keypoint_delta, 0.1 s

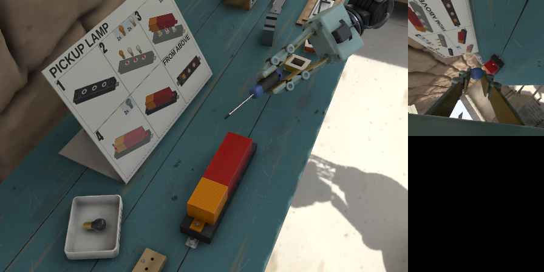R 159 671 776, -77 17 -62, 53 70 -48, 32. Camera 801, 0 75 67, 100 0 0

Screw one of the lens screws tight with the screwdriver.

R485488505528496464513495490
